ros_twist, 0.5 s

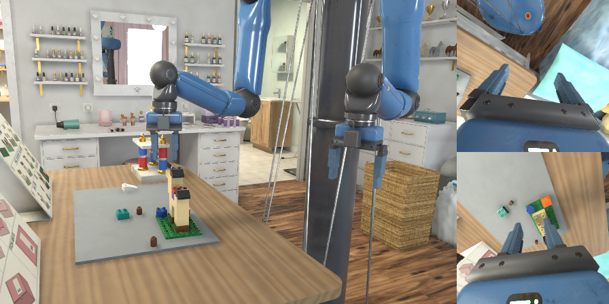R 403 -266 192, 0 1 -100, -71 71 1, 43. L 251 220 194, 0 0 -100, 0 100 0, 94. Base. Camera 1091 535 424, -75 -62 -20, -64 77 3

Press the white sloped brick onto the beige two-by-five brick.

right_twist: {linear: {x: -0.065, y: -0.245, z: -0.093}, angular: {x: 0.00, y: -0.01, z: -0.92}}
right_gripper: {position: 0.043}
left_twist: {linear: {x: 0.000, y: 0.000, z: 0.000}, angular: {x: 0.00, y: 0.00, z: 0.00}}
left_gripper: {position: 0.094}
cmd_vel: {linear: {x: 0.000, y: 0.000}, angular: {z: 0.000}}
